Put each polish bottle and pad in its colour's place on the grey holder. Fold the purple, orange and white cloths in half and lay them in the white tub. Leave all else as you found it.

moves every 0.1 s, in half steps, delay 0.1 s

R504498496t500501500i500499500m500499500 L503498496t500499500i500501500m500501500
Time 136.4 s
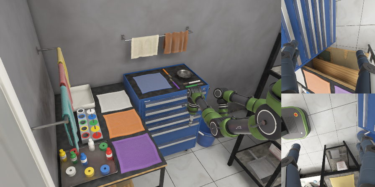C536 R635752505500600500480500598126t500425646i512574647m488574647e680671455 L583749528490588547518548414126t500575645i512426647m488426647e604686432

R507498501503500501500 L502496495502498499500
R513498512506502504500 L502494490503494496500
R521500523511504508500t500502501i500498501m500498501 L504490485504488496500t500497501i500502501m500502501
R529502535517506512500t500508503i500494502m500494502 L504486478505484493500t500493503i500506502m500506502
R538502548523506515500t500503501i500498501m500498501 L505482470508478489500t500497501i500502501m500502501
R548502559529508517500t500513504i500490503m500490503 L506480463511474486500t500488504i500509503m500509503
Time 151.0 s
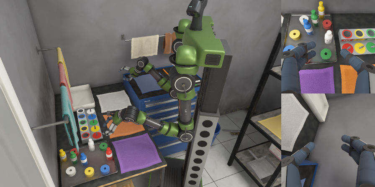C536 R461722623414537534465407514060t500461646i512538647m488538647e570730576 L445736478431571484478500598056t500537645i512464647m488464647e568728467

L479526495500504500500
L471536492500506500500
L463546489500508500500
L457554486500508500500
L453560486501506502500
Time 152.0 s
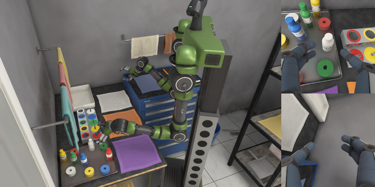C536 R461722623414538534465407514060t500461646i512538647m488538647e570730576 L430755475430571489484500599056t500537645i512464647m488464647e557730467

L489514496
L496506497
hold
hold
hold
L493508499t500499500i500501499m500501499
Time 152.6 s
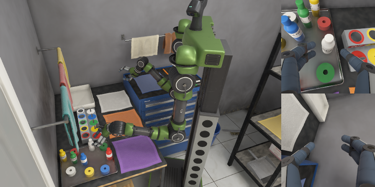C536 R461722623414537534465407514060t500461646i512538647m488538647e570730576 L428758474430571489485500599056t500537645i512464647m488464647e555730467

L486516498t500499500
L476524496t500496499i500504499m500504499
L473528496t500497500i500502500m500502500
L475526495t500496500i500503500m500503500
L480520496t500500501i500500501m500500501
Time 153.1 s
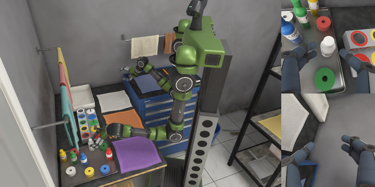C536 R461722623414538534465407514060t500461646i512538647m488538647e570730576 L423762474430571489485500599050t500534645i512467646m488467646e552730467

hold
hold
hold
Lt500496500i500505500m500505500
Lt500488500i500512500m500512500
Lt500496499i500504499m500504499
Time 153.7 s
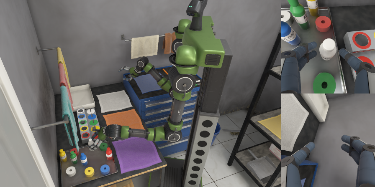C536 R461722623414537534465407514060t500461646i512538647m488538647e570730576 L421764473430571489485500599050t500534646i512467647m488467647e549730467

Lt500497500i500503500m500503500
Lt500499499i500502499m500502499
Lt500493499i500506499m500506499
Lt500497500i500503500m500503500
Lt500496500i500504500m500504500
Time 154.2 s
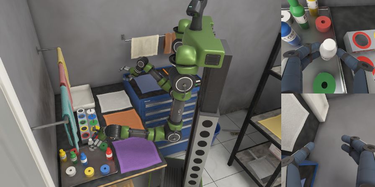C536 R461722623414537534465407514060t500461646i512538647m488538647e570730576 L421764473430571489485500599032t500525645i512476646m488476646e549730467

Lt500497499i500503499
Lt500492497i500507498m500506498
Lt500488496i500509497m500509497
hold
Li500510497m500510497
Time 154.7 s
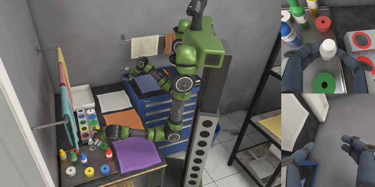C536 R461722623414537534465407514060t500461646i512538647m488538647e570730576 L421764473430571489485500599029t500523644i512477646m488477646e549730467

Lt500489497
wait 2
L502490499
L502478499
L502460499
L500446500
L496434509
L491430522500502500500
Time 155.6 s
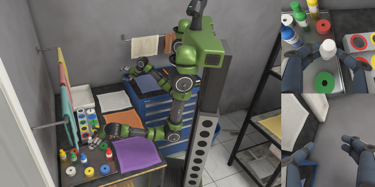C536 R461722623414537534465407514060t500461646i512538647m488538647e570730576 L421759473430571489485500599029t500523644i512477646m488477646e549730467

L479446551500506500500
L466468575500508500500
L456486596500512500500
L454494604502512499500
L454496604503512501500
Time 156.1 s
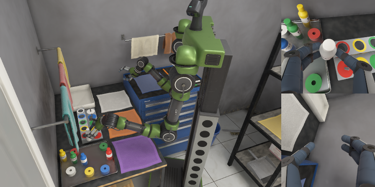C536 R461722623414537534465407514060t500461646i512538647m488538647e570730576 L416750484430571492488500599029t500523644i512477646m488477646e541729468

L456496603503512501500
L456496603501512502500
L456494603500512500500
L454496604500512500500
L453494602500512500500
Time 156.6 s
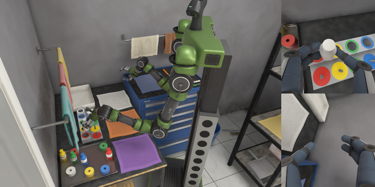C536 R461722623414537534465407514060t500461646i512538647m488538647e570730576 L406750506430571498497500600029t500523644i512477646m488477646e529727472

L453496602501512502500
L455494601501512502500
L456496603501512502500
L456494603500512500500
L455496601500512500500
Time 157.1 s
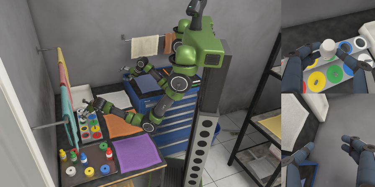C536 R461722623414538534465407514060t500461646i512538647m488538647e570730576 L396749528429571504505500600029t500523644i512477646m488477646e515721480

L456494599500512500500
L459496592503510501500
L462494584503510501500
L468496574
R504498498 L474498564500506500500
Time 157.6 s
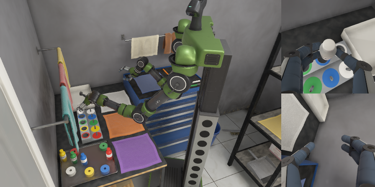C536 R461722623414538534465407514060t500461646i512538647m488538647e570730576 L386749549430571509513500599029t500523644i512477646m488477646e502712490

L481508552500504500500
L488516538
L494520523
L498518510
L501512502
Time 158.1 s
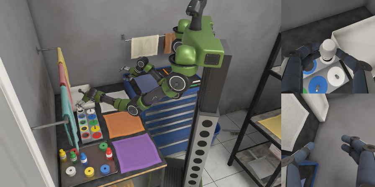C536 R461722624414538534465407514060t500461646i512538647m488538647e570730576 L381751560430571511516500599029t500523644i512477646m488477646e494704497

hold
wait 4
L501498497
hold
hold
hold
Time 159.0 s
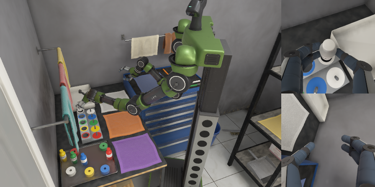C536 R461722623414538534465407514060t500461646i512538647m488538647e570730576 L381753561430571511516500599029t500523644i512477646m488477646e494703497

L504500498
L505504497
L507512496
L505518497
L505524497
L504526498
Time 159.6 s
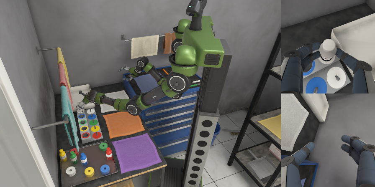C536 R461722623414537534465407514060t500461646i512538647m488538647e570730576 L381756560430571511516500599029t500523644i512477646m488477646e494704497

L504526498
L502524499
L501518497
L501514497
hold
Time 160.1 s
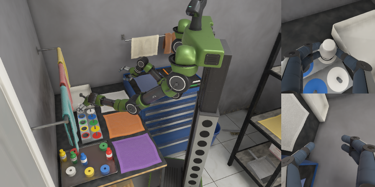C536 R461722623414537534465407514060t500461646i512538647m488538647e570730576 L381761560430571511516500599029t500523644i512477646m488477646e493702498

L504502498
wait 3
Lt500492498i500508498m500508498
Lt500497499i500503499m500503499
Lt500501500i500499500m500499500
Lt500502500i500498500m500498500
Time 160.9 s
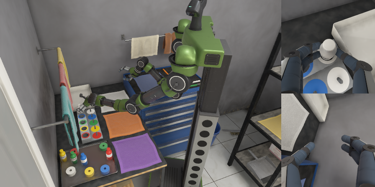C536 R461722623414537534465407514060t500461646i512538647m488538647e570730576 L381762560430571511516500599030t500524645i512477646m488477646e493702498

Lt500503500i500496500m500496500
Lt500504500i500496500m500496500
Lt500507500i500494500m500493500
Li500495500
hold
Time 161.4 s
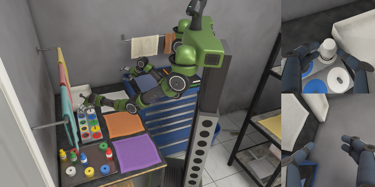C536 R461722623414537534465407514060t500461646i512538647m488538647e570730576 L381762560430571511516500599040t500529645i512472646m488472646e493702498

hold
hold
Lt500501501
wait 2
L508490498i500499500m500499500
L516482496t500501500i500498500
L527468495
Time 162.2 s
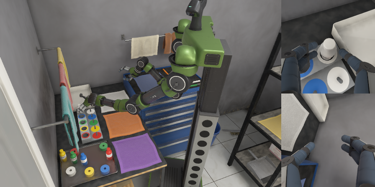C536 R461722623414538534465407514060t500461646i512538647m488538647e570730576 L382761560430571511516500599048t500534646i512468646m488468646e493702498

L537458493t500502500i500498500m500498500
L546444490
L557436485t500502500i500498500m500497500
L563436466498498501500t500501500m500498500
L563446443498496501500
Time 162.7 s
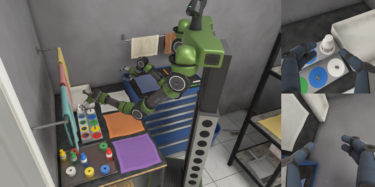C536 R461722623414537534465407514060t500461646i512538647m488538647e570730576 L390751559430571512516500599053t500536646i512466646m488466646e502711494

L558462419500494500500
L552478402500494500500
L549488393500494500500
L546492392500494500500
L546492392500492500500
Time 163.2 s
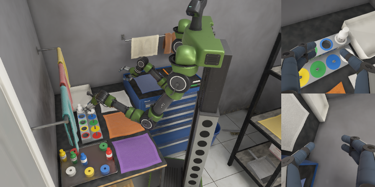C536 R461722623414537533465407514060t500461646i512538647m488538647e570730576 L402745541430571509512500599054t500536646i512465646m488465646e515721484

L546492392500492500500
L546492392500492500500
L546492392500492500500
L546492392498492501500
L547492393497492499500
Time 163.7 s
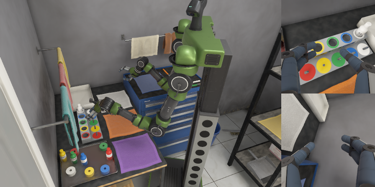C536 R461722623414537533465407514060t500461646i512538647m488538647e570730576 L411743518429570505507500600054t500536646i512465646m488465646e528726475

L547492393497492499500
L547492393500492500500
L547492393500492500500
L546492392500492500500
L542494392
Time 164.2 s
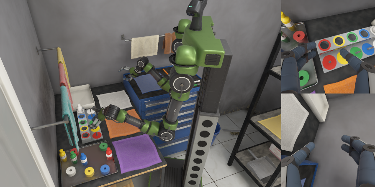C536 R461722623414537533465407514060t500461646i512538647m488538647e570730576 L421742496429571501502500600054t500536646i512465646m488465646e541729468

L539498391500492500500
L532504390500492500500
L524508387499490498500
L517512386497492499500
L514514385497492499500
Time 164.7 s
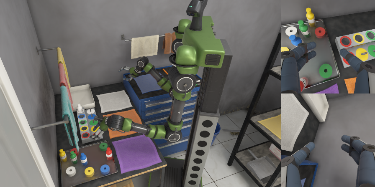C536 R461722623414537534465407514060t500461646i512538647m488538647e570730576 L428742472429571498496500600054t500536646i512465646m488465646e549730467

L514514385498492501500
L511516389500490500500
L499530404
L485546425500494500500
L470554454
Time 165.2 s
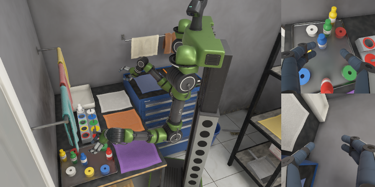C536 R461722623414537534465407514060t500461646i512538647m488538647e570730576 L429747449430571494491500600054t500536646i512465646m488465646e548730466

L463554476
L469546491
L476534496
L488518499
L496508500
